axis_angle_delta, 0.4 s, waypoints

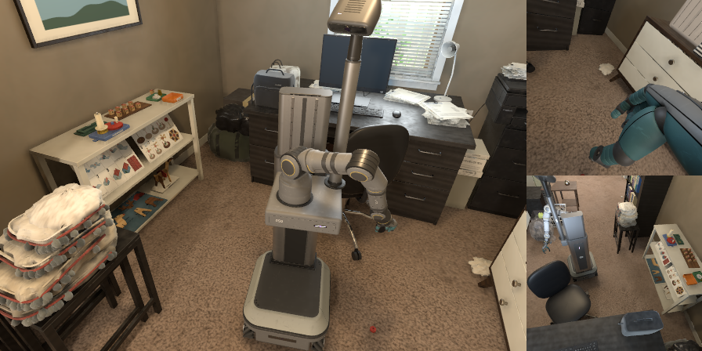R -38 399 652, -25 -18 -95, -31 95 -9, 31, tips 13 10 104, 13 69 105, 5 37 63. Base. Camera 1084 82 1644, -81 -17 -56, -20 98 0

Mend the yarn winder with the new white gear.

position: 0.0 -0.1 0.0; gripper: 3.1; thumb: 0.0 0.0 0.0; index: 0.0 0.0 0.0; middle: 0.0 0.0 0.0
base: -0.1 3.2 3.0
